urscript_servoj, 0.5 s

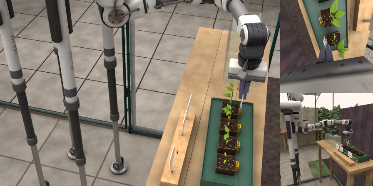R joints -37 100 86 96 81 93 17, 758 -104 137, 1 0 -100, -97 -22 -1, 1. Torso joints 634. Base. Camera 891 -1147 958, -33 70 -63, 90 43 0
servoj([-0.6508, 1.7374, 1.5035, 1.6803, 1.4080, 1.6182, 0.3054])
rq_move(253)
set_torso([0.634])
set_base([0.000, 0.000, 0.0000])

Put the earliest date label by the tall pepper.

servoj([-0.6510, 1.7333, 1.5073, 1.6823, 1.4125, 1.6142, 0.3131])
rq_move(223)
